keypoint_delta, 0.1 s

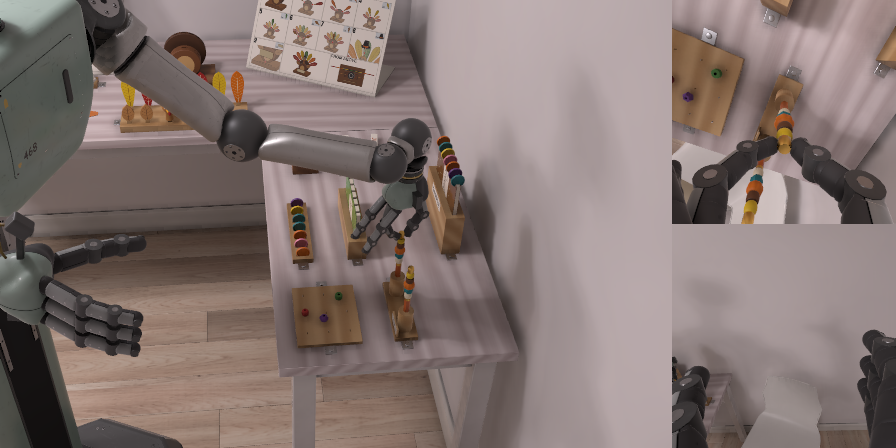R -216 683 693, 97 18 13, 14 -2 -99, 126, tips 0 -75 145, 23 74 147, 0 74 147, -23 74 147. L 167 1146 1338, 0 100 0, 91 0 42, 8, tips 0 14 144, 23 -97 134, 0 -11 146, -23 -94 136. Base. Camera 1334, 2 64 76, 100 -3 0

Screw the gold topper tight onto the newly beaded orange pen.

R499500500501500501501499501 L500500501494500489505500509t500490496i500507505m500516493r500507504 B500500500
